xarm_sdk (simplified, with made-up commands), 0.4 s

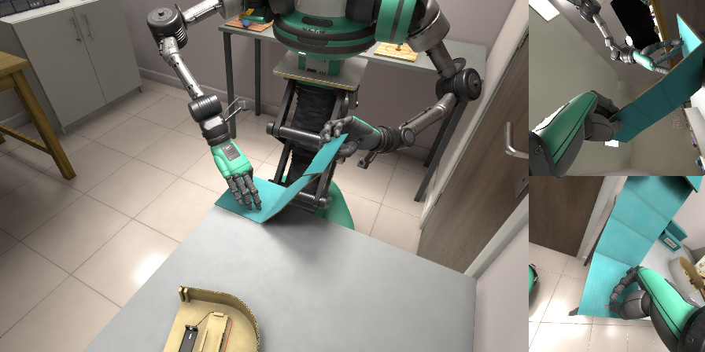R 500 -51 816, -5 -5 -100, 42 91 -6, 36, tips 17 43 123, 21 52 123, 4 135 117, -14 121 116, -31 111 98. L 479 166 975, 99 -14 4, 15 90 -41, 0, tips 17 -50 121, 21 -62 125, 4 -61 125, -13 -74 122, -28 -65 109. Base. Camera 1034 248 1405, -68 -29 -67, -40 92 1
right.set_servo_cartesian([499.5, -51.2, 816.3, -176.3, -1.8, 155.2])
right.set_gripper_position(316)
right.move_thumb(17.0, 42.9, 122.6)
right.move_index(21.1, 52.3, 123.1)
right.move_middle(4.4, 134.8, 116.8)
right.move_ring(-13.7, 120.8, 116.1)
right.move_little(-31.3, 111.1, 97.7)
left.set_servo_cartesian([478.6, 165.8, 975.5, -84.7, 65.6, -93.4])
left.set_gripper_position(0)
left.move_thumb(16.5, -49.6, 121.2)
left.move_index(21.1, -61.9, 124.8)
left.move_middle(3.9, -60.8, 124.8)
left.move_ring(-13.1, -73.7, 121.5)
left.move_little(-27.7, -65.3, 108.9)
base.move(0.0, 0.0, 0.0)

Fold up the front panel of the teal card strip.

right.set_servo_cartesian([498.5, -52.0, 808.9, -175.9, -1.9, 155.2])
right.set_gripper_position(181)
right.move_thumb(19.8, 54.8, 117.6)
right.move_index(20.1, 47.4, 121.1)
right.move_middle(4.7, 134.2, 117.2)
right.move_ring(-13.6, 120.4, 116.3)
right.move_little(-31.6, 112.1, 96.9)
left.set_servo_cartesian([475.0, 107.7, 999.3, -80.7, 81.5, -89.7])
left.move_thumb(18.2, -70.0, 109.9)
left.move_index(20.2, -46.2, 118.8)
left.move_middle(4.4, -53.9, 121.1)
left.move_ring(-13.1, -69.7, 120.5)
left.move_little(-26.7, -65.3, 108.9)
base.move(0.0, -0.1, 0.0)
